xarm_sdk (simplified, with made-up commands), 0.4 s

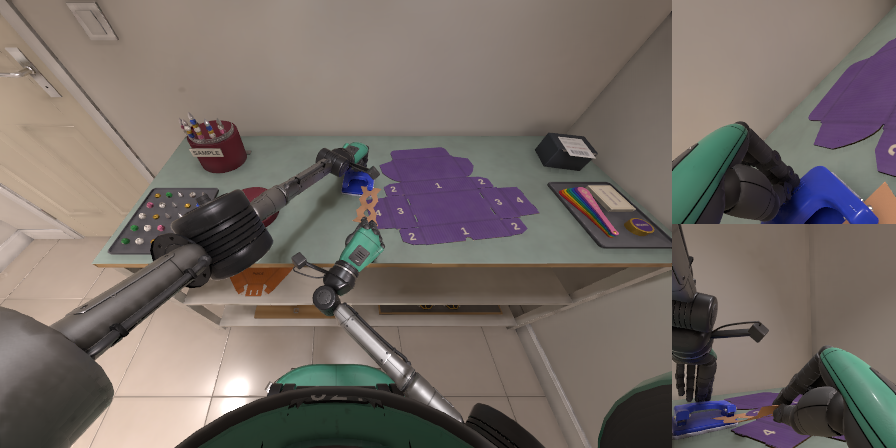R 488 -72 843, 91 -18 -37, 18 -63 76, 0, tips 12 43 125, 17 51 126, 6 45 63, -10 43 56, -22 42 51. L 730 -86 825, 36 -20 -91, -81 41 -41, 0, tips 12 -47 121, 22 -48 125, 3 -51 126, -12 -47 122, -27 -49 109. Base. Head 0 46. Camera 126 0 1302, 61 0 -79, 0 -100 0
right.set_servo_cartesian([488.4, -71.9, 842.6, 115.9, -32.7, 64.0])
right.set_gripper_position(0)
right.move_thumb(11.5, 42.7, 125.0)
right.move_index(17.0, 51.4, 125.6)
right.move_middle(6.4, 45.1, 62.5)
right.move_ring(-9.9, 42.6, 56.0)
right.move_little(-21.7, 41.7, 50.7)
left.set_servo_cartesian([730.4, -85.6, 824.8, -155.6, -0.8, -117.3])
left.set_gripper_position(0)
left.move_thumb(12.4, -46.6, 120.9)
left.move_index(22.4, -48.1, 124.8)
left.move_middle(3.3, -51.4, 126.0)
left.move_ring(-12.2, -47.2, 121.7)
left.move_little(-27.3, -49.2, 109.3)
base.move(0.0, 0.0, 0.0)
head.move(0.0, 46.0)

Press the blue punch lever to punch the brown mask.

right.set_servo_cartesian([489.3, -71.7, 842.4, 116.0, -32.7, 63.9])
right.move_thumb(16.6, 63.2, 117.6)
right.move_index(20.3, 30.7, 117.2)
right.move_middle(6.4, 44.6, 62.9)
right.move_ring(-10.3, 42.3, 56.2)
right.move_little(-21.3, 41.5, 51.0)
left.set_servo_cartesian([717.7, -80.1, 870.9, -157.2, 0.0, -120.6])
left.move_thumb(15.5, -50.6, 120.9)
left.move_index(20.2, -45.5, 122.9)
left.move_middle(4.1, -47.4, 124.0)
left.move_ring(-12.2, -51.2, 121.7)
left.move_little(-27.3, -53.1, 109.3)
base.move(-0.1, 0.0, 0.0)
head.move(0.1, 45.9)
